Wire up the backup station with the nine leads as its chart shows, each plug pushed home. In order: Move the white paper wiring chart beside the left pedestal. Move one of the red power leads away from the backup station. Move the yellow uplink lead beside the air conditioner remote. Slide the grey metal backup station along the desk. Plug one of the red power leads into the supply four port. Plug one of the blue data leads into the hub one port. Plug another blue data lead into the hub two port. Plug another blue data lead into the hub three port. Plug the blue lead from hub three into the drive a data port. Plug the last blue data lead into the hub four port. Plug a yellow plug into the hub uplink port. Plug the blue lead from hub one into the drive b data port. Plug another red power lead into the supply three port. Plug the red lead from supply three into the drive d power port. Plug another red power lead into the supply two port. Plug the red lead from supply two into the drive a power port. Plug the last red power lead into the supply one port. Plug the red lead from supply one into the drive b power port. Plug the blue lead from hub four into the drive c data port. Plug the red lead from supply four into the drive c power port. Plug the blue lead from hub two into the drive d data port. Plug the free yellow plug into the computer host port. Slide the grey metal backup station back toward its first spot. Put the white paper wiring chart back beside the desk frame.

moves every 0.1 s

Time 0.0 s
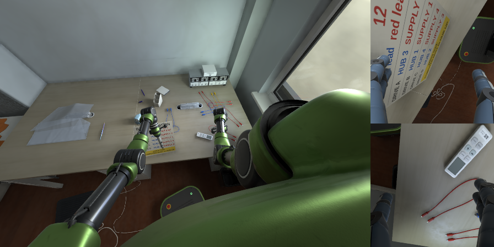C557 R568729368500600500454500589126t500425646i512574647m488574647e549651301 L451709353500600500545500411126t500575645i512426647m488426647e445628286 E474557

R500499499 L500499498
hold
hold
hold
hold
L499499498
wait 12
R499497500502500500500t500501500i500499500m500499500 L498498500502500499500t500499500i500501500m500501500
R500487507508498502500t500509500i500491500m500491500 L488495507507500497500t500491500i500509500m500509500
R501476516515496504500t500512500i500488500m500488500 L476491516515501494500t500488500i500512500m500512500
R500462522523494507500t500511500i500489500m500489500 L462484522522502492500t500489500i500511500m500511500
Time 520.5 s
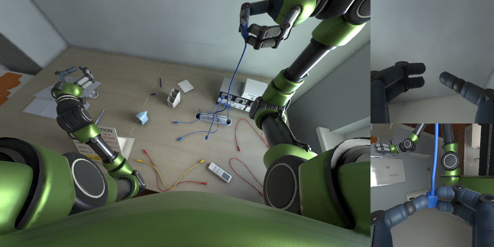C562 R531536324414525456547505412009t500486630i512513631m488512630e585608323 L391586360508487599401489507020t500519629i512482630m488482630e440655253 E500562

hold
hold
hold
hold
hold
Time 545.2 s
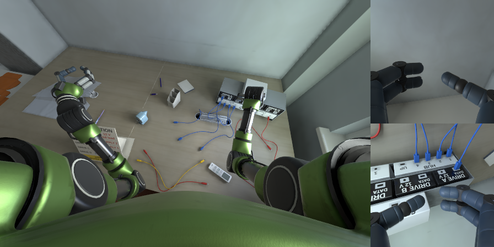C562 R597664384491576564406472520021t500481629i512518630m488519631e564651276 L391586360508487599401489507025t500522629i512479630m488479630e440655253 E500562

R514433473526494495500
R516433474527494495500
R516433476527494494500
R516432478528494492500
R515431479528495490500
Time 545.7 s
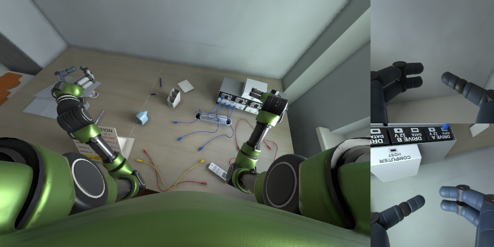C562 R603633374489546588403476500021t500481629i512518630m488519631e563654262 L391586360508487599401489507025t500522629i512479630m488479630e440655253 E500562

R514431480528496488500
R512431482529497487500
R510432483529498487500
R507434484528499487500
R505440485525500488500
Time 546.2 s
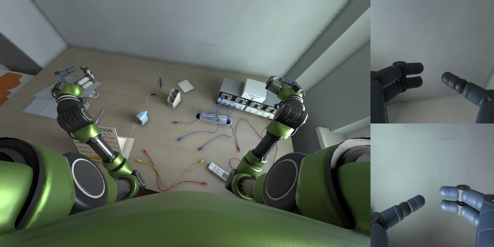C562 R608602367490507599401498490021t500481629i512518630m488519631e562655256 L391586360508487599401489507025t500522629i512479630m488479630e440655253 E500562

R503448487522500489500
R501463490516500491500
R500480494510500495500
R500492497
R501498498
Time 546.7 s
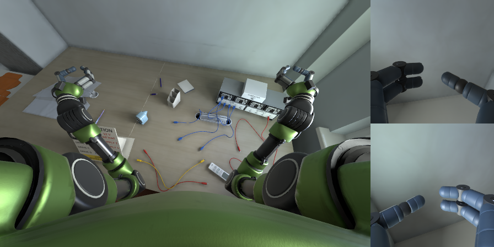C562 R608586363489487599401511491021t500481629i512518630m488519631e562655255 L391586360508487599401489507025t500522629i512479630m488479630e440655253 E500562

hold
hold
R500498499 L500498499
R500493499e501494501 L500493499e500494500
R500486499e500487501 L500486499e500487500
R500479499e500479500 L500479498e500479500
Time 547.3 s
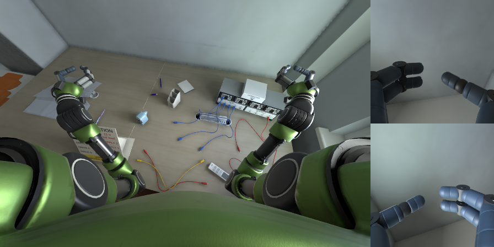C562 R608586363489486598401511491021t500481629i512518630m488519631e562654255 L391586360508487599401489507025t500522629i512479630m488479630e440654254 E500562

R500473498e501476502 L500473498e499476501
R500469498e503474504 L500469498e497474504
R500471498e502475503 L500471499e498475503
R500473499e502475502 L500473499e499475502
R500475499e501475501 L500475499e500476500
